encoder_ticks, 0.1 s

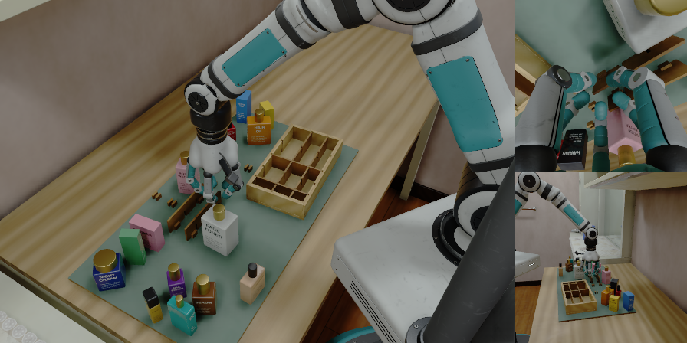R joints -39 27 109 0 44 3, 456 317 831, 0 0 -100, 81 59 0, 31, tips 0 -24 146, 23 -7 147, 14 19 147, -14 19 147, -22 -7 147. Torso joints 581. Base. Camera -215 538 1545, 66 -31 -69, -42 -91 1
1609,2355,3284,2048,2553,2080,31,0,-24,146,23,-7,147,14,19,147,-14,19,147,-22,-7,147,581,0,0,2048

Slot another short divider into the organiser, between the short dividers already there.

1609,2362,3284,2049,2545,2080,31,0,-24,146,22,-6,147,14,20,147,-13,18,146,-23,-7,147,581,0,0,2048
